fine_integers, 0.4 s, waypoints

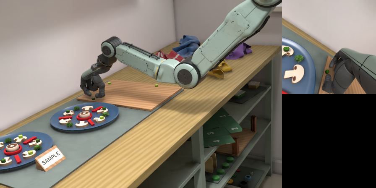R 826 11 29, 2 0 -100, 99 -15 3, 14, tips 22 32 128, 23 80 130, 8 52 89, -13 48 80. Base. Camera -275 1278 627, 53 -78 -34, -84 -53 -10
82585,1150,2872,23668,20352,244,1427,2166,3248,12848,2308,7966,13018,821,5203,8948,-1346,4816,7963,0,0,0

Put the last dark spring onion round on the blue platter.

82651,1548,1775,23664,20343,245,702,2266,3748,12848,2408,7466,13018,821,5206,8961,-1348,4802,7967,-3,0,-6
